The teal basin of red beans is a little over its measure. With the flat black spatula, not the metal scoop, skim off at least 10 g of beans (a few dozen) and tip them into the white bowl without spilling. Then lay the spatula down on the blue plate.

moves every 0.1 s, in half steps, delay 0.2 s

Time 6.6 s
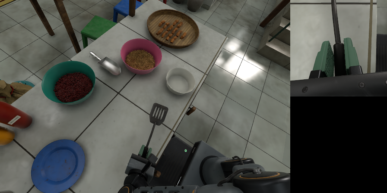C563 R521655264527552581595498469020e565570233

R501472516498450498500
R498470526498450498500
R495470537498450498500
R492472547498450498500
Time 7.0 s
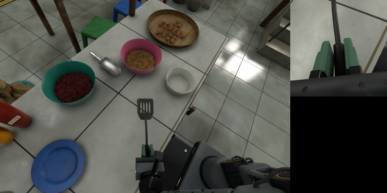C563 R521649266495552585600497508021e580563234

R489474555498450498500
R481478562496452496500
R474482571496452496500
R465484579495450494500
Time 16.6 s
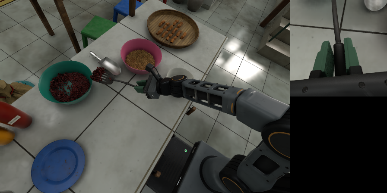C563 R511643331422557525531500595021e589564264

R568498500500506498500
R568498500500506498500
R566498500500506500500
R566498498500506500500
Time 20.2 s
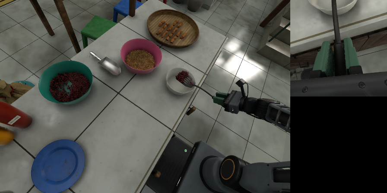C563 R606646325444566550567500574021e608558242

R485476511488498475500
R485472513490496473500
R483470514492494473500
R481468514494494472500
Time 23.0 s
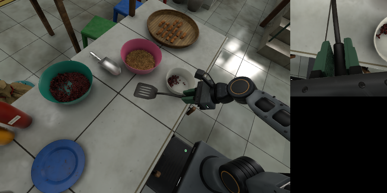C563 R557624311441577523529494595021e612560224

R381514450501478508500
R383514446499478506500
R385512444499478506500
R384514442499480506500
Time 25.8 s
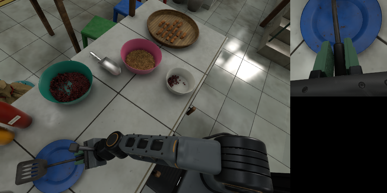C563 R455658255421558480476500597021e559575250

R494520499
R498514498
R500508498
R498506500
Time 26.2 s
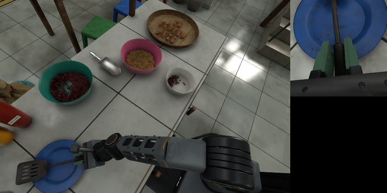C563 R452664254420556480476500597021e554580251

hold
hold
hold
R500498500500500500515
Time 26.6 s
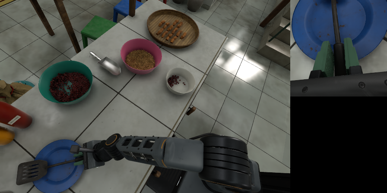C563 R452665254420556480476500597021e553581251

hold
hold
hold
hold
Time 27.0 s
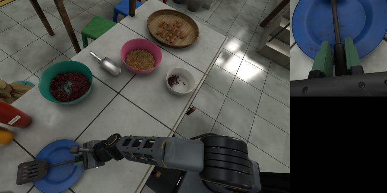C563 R452665254420556480476500597027e553580251

hold
R502498500500500500506
R502490502
R504476502502500498514
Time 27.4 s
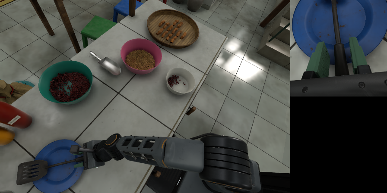C563 R452665254420556480476500597036e553580251

R508462503502500496500
R514448503501500494520
R521434506501500492500
R525424506501500492518
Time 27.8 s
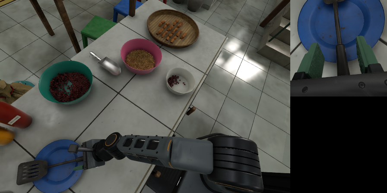C563 R453658254421558480476500597060e556578250

R531418507503500492500
R533422509503500490512
R531430509501500490500
R525446506501500492503
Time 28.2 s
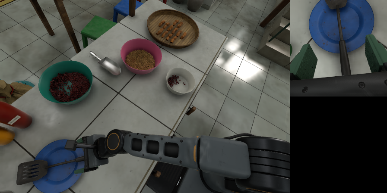C563 R460641256425563482476499597086e567570249

R516464505
R508480503
R502492502500500498500
hold
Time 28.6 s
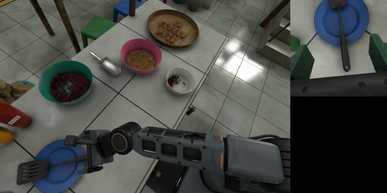C563 R465631257428567482476500597094e576565247

hold
hold
hold
hold
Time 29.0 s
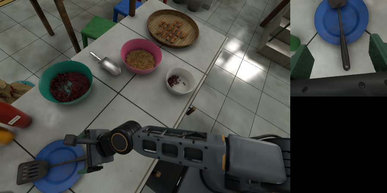C563 R465630257428567482476500597094e576565247

hold
hold
hold
hold
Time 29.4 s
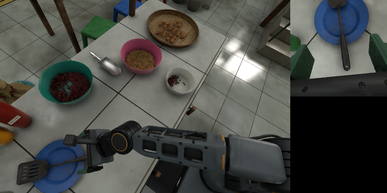C563 R465630257428567482476500597094e576565247

hold
hold
hold
hold
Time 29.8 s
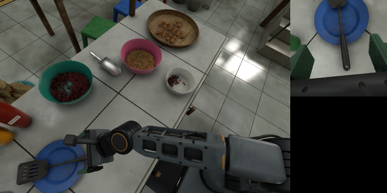C563 R465630257428567482476500597094e576565247

hold
hold
hold
hold
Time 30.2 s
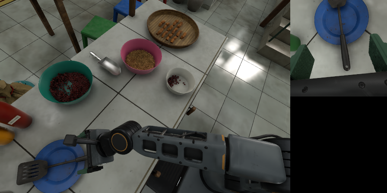C563 R465630257428567482476500597094e576565247

done
